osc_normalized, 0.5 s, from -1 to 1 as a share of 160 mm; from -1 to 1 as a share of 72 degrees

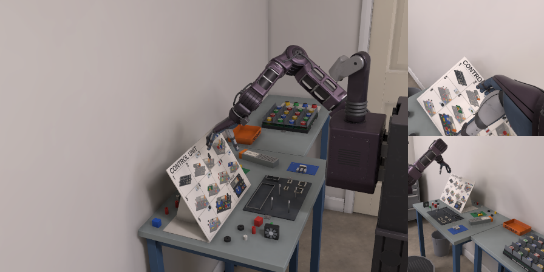R 468 104 310, 0 0 -100, 97 23 0, 81, tips 13 -10 103, 18 89 104, 3 90 105, -11 90 102, -24 88 86. Base. Camera -143 1376 992, 43 -80 -41, -89 -45 -5

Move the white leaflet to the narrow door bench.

[-0.010, 0.000, 0.004, 0.000, 0.000, 0.000, -1.00, 0.000, 0.000, 0.000, 0.000, 0.000, 0.000, 0.000, 0.000, 0.000, 0.000, 0.000, 0.000, 0.000, 0.000, 0.000, -0.149, 0.051, -0.163]
